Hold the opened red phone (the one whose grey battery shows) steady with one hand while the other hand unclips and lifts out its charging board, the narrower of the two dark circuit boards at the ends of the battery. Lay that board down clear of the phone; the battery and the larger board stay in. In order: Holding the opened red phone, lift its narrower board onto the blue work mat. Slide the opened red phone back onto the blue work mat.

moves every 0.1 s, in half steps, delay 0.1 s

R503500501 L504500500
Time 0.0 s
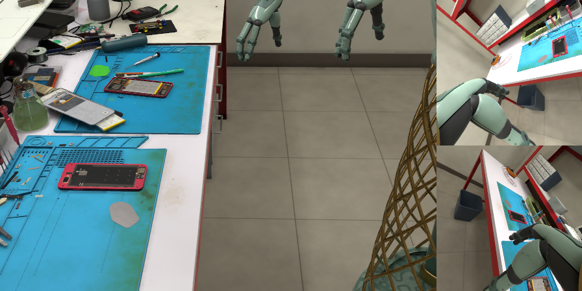C533 R520622525500600500427500431081t513490603i518589604m503590605e556529534 L553589457500600500573500569081t513510603i518411604m503411605e620536446

R503498501
L503504501
Re503506501 L503508501e496512500
L504510500e496516500
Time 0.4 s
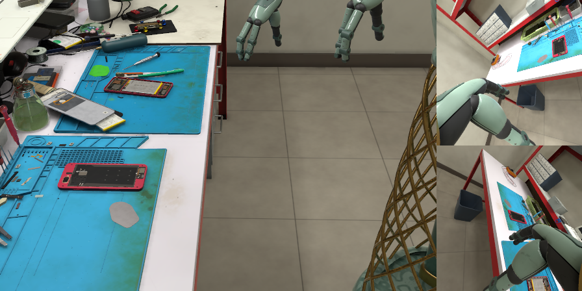C533 R520622525500600500427500431081t513490603i518589604m503590605e556529534 L553590457500600500573500569081t513510603i518411604m503411605e620536447

Re510508501 L504512500e498518501
Re513510502 L504516500e497520502
Re514510501 L504520500e496524500
Re516512500 L503524501e496528500
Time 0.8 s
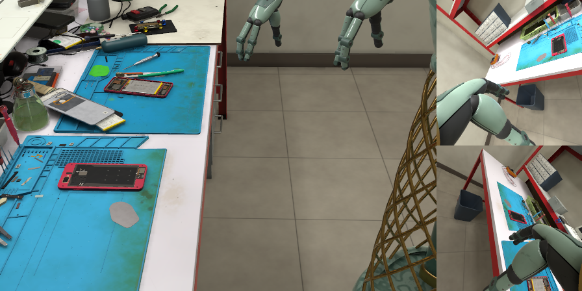C533 R520622525500600500427500431081t513490603i518589604m503590605e559530535 L553593457500600500573500569081t513510603i518411604m503411605e620539447

Re521516500 L503526501e496530500
Re521518497 L504528500e496534500
R504498500e524520493 L504530500e496536500
Re525524490 L504534500e496538500
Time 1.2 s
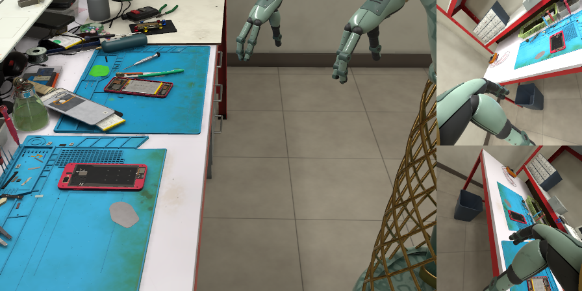C533 R520622525500600500427500431081t513490603i518589604m503590605e564533535 L553599457500600500573500569081t513510603i518411604m503411605e620545447

Re524528486 L504536500e497540502
Re523530484 L502538499e497542502
Re522532483 L502540499e496544500
R502498499e521534481 L503542501e496544500
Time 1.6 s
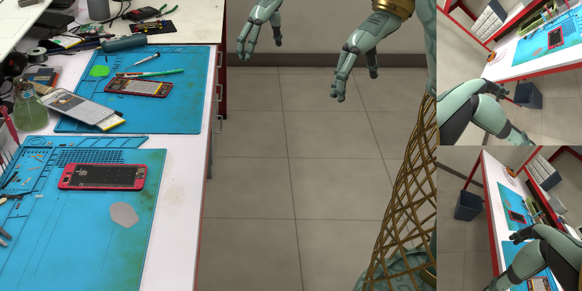C533 R520622525500600500427500431081t513490603i518589604m503590605e571538532 L553608457500600500573500569081t513510603i518411604m503411605e620553447

Re520536482 L504542500e496544500
Re519538485 L504544500e496544500
Re517540486 L503544501e496544500
Re514540485 L503544501e496546500
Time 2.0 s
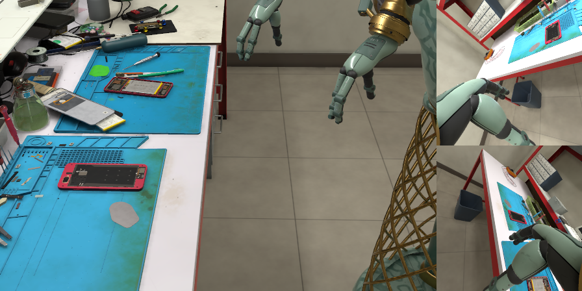C533 R520621524500600500427500431081t513490603i518589604m503590605e576546529 L553617456500600500573500569081t513510603i518411604m503411605e620562446

R503500501e513540486 L503546501e496546500
Re512540489 L503542501e497544499
Re511540491 L504540500e497542499
Re509540492 L504538500e497542499
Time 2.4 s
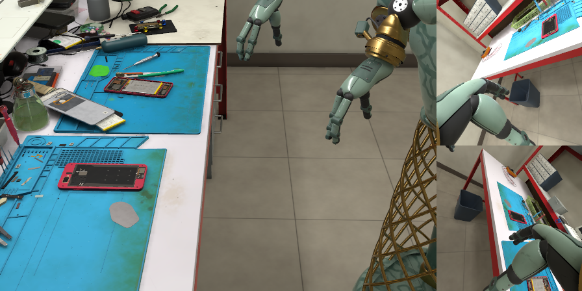C533 R520622525500600500427500431081t513490603i518589604m503590605e581554526 L553627457500600500573500569081t513510603i518411604m503411605e620571446

Re508540493 L503538501e497542499
Re506540494 L503538501e497542499
Re504540495 L503540501e497542499
Re502540496 L503538501e498542501
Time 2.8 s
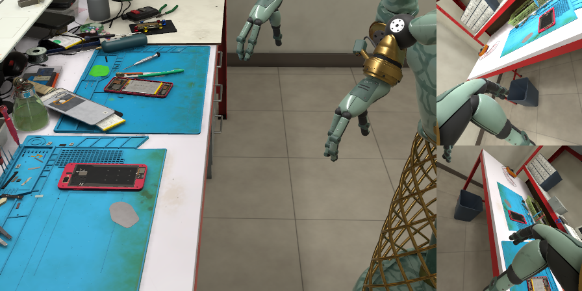C533 R520622525500600500427500431081t513490603i518589604m503590605e584563524 L553636457500600500573500569081t513510603i518411604m503411605e620580446

Re503540498 L503538501e498542501
Re502540499 L503536498e498542501
Re500540500 L503534498e500542500
Re498540501 L503532501e498542501
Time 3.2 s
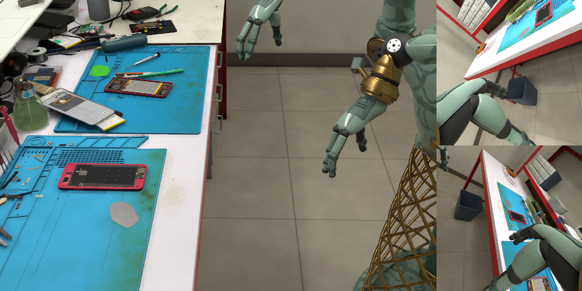C533 R520622525500600500427500431081t513490603i518589604m503590605e585572524 L553644457500600500573500569081t513510603i518411604m503411605e620589447

R503502501e497538502 L503530501e498538501
Re497530502 L503526501e498532501
Re496524500 L503524501e497526499
Re496520500 L503522501e497524499
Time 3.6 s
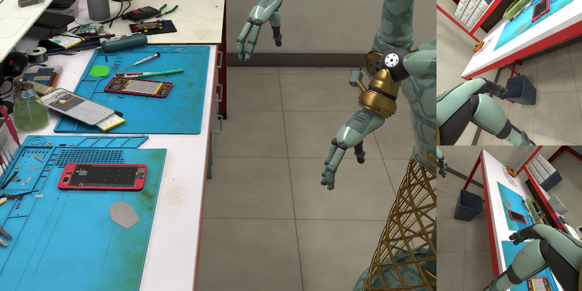C533 R520622525500600500427500431081t513490603i518589604m503590605e586580525 L553650457500600500573500569081t513510603i518411604m503411605e620596447

Re496518500 L503518498e497522499
L503514498e497518499
L503512501e497514499
L503508501e496510500
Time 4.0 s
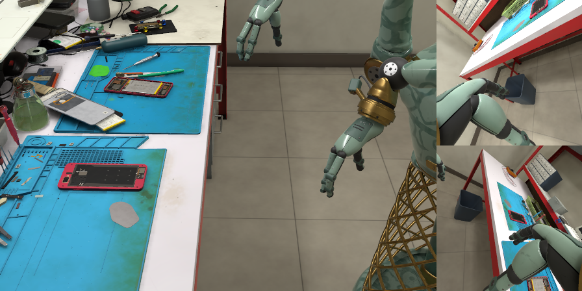C533 R520622525500600500427500431081t513490603i518589604m503590605e585584525 L554654457500600500573500569081t513510603i518411604m503411605e620600447

hold
L502502499
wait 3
Rm500499500
Ri498500500m500487500
Ri497500500m500460488
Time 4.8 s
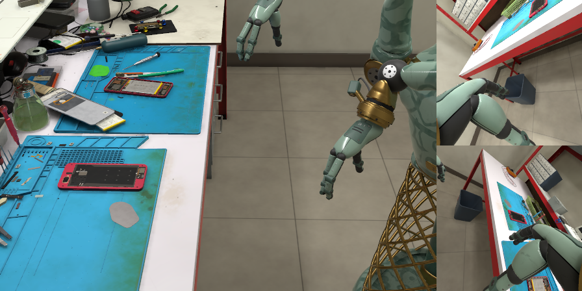C533 R520622525500600500427500431081t513490603i518589604m503589605e585584525 L553655457500600500573500569081t513510603i518411604m503411605e620601447

Ri496500500m501453471
Ri497500500m502463460
Ri498500500m502483468
hold
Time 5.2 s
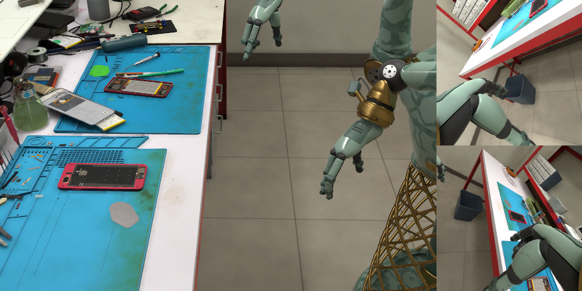C533 R520622525500600500427500431063t513490603i514589604m504542580e585584525 L553655457500600500573500569081t513510603i518411604m503411605e620601447

hold
hold
Rm500500499 Lt504498501i500498499
Lt528480501i501489495m500493499
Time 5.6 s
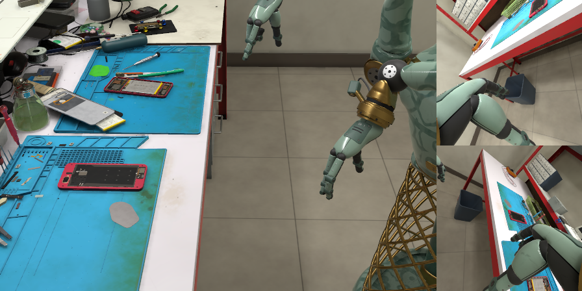C533 R520622525500600500427500431061t513490603i513589604m505536563e585584525 L553655457500600500573500569081t513510603i518411604m503411605e620601447

Lt548454491i502481490m500482495
Lt546432474i504472480m500473490
Lt516424461m500473487
Lt491442467m500480488
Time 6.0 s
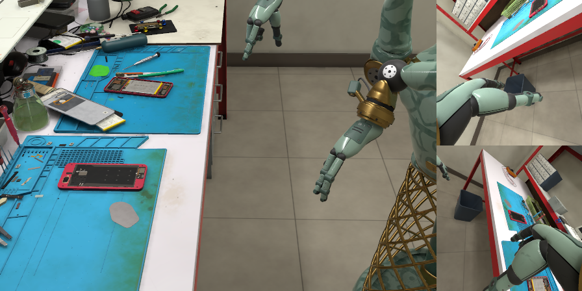C533 R520622525500600500427500431061t513489603i513589604m505537562e585584525 L553655457500600500573500569058t565461590i520390592m503389599e620601447

Lm500490492
Lt486486492i501496495m500493493
Lt491494496
R493502504502498503500t500503501i500497501 L500502500499504503500t495496498
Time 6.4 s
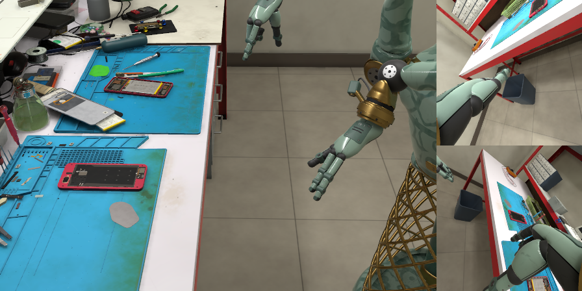C533 R520622525500600500427500431061t513489603i513589604m505537562e585584525 L553655457500600500573500569025t551416564i522384587m503373588e620601447

R475508512506492510500t500509502i500491502m500500498e471506498 L494504501497510506500
R452514521509486516500t500503501i500497501m500500499e453510495 L486506504496516509500
R435520528510482522500t500499500i500502500m500500501e438514497 L480508505495522512500i500497496
R428524532512480525500m500500501e432520498 L477510504495524515500
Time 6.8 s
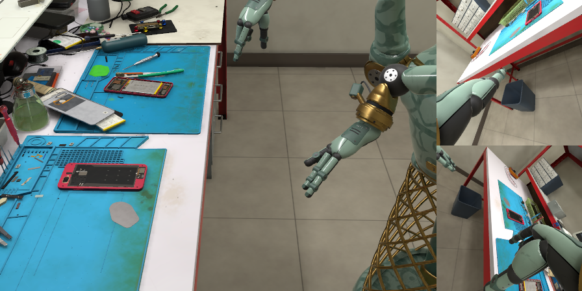C533 R512624528492600504433498426053t513494605i513584605m505537561e580585525 L551656457495600498578505562023t547413562i522383586m503371586e620602446

R428526535515480526500e434524506 L477510504494526517500
R429526534515480526500e440520521 L477508504494526517500
R429526534513478527500 L477508504495524515500
R429526534513478527500 L477510504495524515500
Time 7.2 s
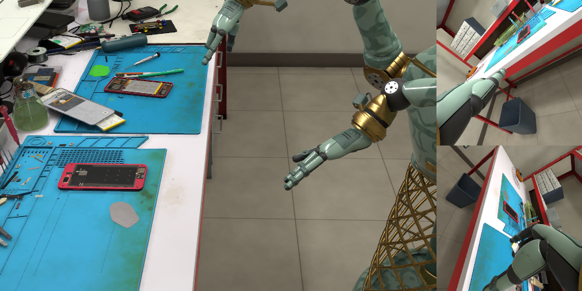C533 R494630536472595512446495416057t513492604i513586605m505537562e567589527 L544658458482598495588518545023t547413562i522383585m503371586e620604443

R428530532515480526500 L477510504494526517500
R430532531515480526500 L478508501494526517500
R430534531512478525500 L478508501495526515500
R432538530512478525500 L477510504495524515500
